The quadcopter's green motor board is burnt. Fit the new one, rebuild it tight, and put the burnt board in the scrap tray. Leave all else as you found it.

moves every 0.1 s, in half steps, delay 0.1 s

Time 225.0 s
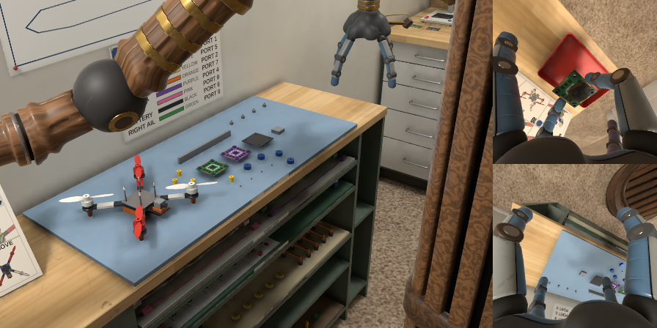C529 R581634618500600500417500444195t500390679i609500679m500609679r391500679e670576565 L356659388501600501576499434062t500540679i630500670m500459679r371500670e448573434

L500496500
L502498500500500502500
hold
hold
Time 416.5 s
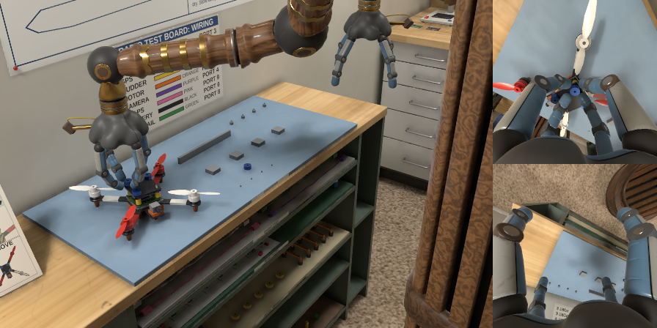C529 R581635619500600500417500444195t500390679i609500679m500609679r391500679e670576565 L424661520501600501412500548028t500524679i524500679m500477679r477500679e525568515

L498498498498426500500t500494500i495500500m500505500r506500500
L498498496498466500500
L498498496500490502500t500494500i494500500m500505500r506500500
Lt500498500i494500500m500505500
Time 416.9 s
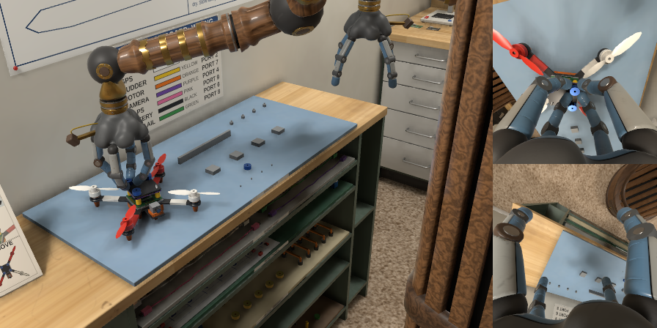C529 R581635619500600500417500444195t500390679i609500679m500609679r391500679e670576565 L424661520501600500400501506020t500519679i520500679m500480679r481500680e524563519

Lt500499499i497500500m500501500r501500499
Lt500495497i495500497m500505497r507500496
L500500498t500492495i491499494m500509494r512500493
Lt500492496
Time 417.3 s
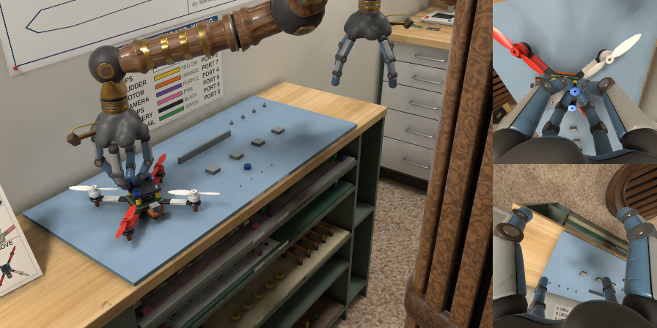C529 R581635619500600500417500444195t500390679i609500679m500609679r391500679e670576565 L424661520500600501400500505018t500519679i518501680m499481679r481500680e525563519

L500498498500502498500r511500495
L500498496500532500500t500494497i492500496r510500495
L500498496500572500500m501508496
L500500496500598500500t500494497i491502495
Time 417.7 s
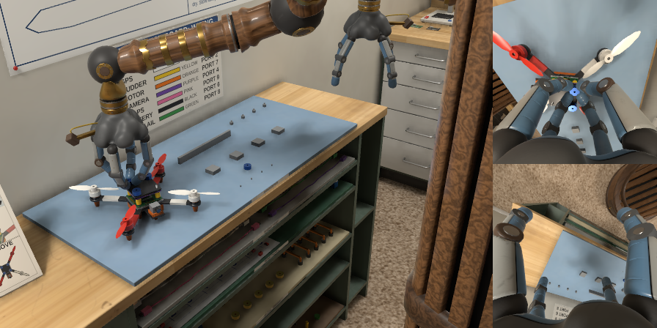C529 R581635619500600500417500444195t500390679i609500679m500609679r391500679e670576565 L424661520500600500401500515016t500517679i517499679m499482678r482501679e525565518

L500500496502608500500t500493497i490502495m502510495r512499494
L500500496502608500500i489502494m502511495
L498500496502608500500t500492496m502511494r513498493
L498500498500608500500i488502493
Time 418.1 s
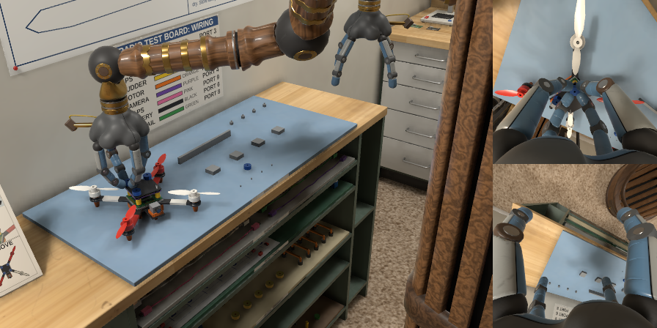C529 R581635619500600500417500444195t500390679i609500679m500609679r391500679e670576565 L424661520500600500449500586015t500517679i517499679m499482678r483501679e526578506

L498500498500608500500e490540455
L498500496502610500500i488503494r513498493
L498500496502608498500
L498500496502608498500
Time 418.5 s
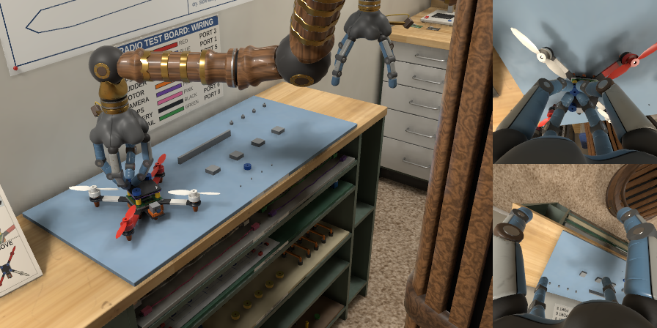C529 R581635619500600500417500444195t500390679i609500679m500609679r391500679e670576565 L424661520500600500519500598015t500517679i517499678m499482678r483501679e526585498

L498500498502608500500
L498500498502608500500
L498500498502608500500e480522460
L498500496502608500500
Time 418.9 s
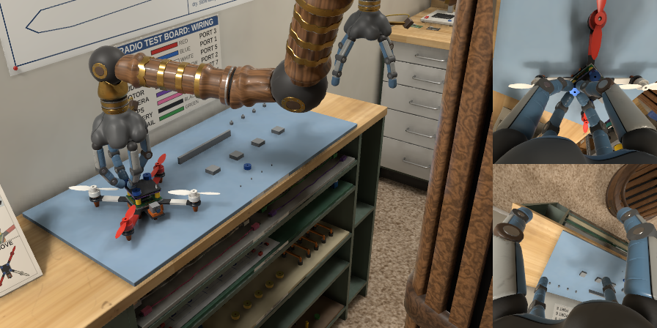C529 R581635619500600500417500444195t500390679i609500679m500609679r391500679e670576565 L424661520500600499590500544015t500517679i517500679m499482678r483500679e522594484

L498500498502608500500
L500500498502606498500
L500500498502604498500i488503494m502511495r513497494
L500500498502604500500e484510478
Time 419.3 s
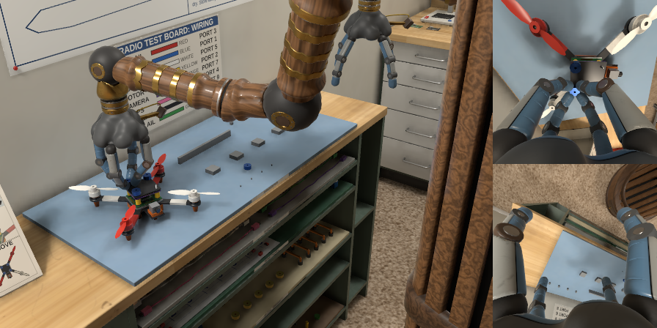C529 R581635619500600500417500444195t500390679i609500679m500609679r391500679e670576565 L424661520500600500594500465015t500517679i517500679m499482678r483500679e517599475

L500500498502604500500
L500500498502602500500
L500500498500602500500
L500500498500602500500
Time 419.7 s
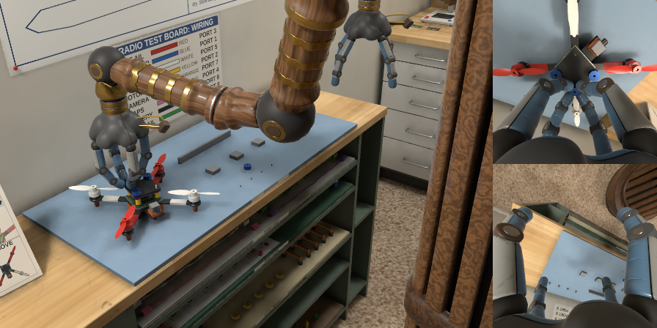C529 R581635619500600500417500444195t500390679i609500679m500609679r391500679e670576565 L424661520500600500541500409015t500517679i517500679m499482679r483500680e514601469

L500500498502600500500
L502500498502600500500e491502489
L502500496502598500500
L502500496500598500500
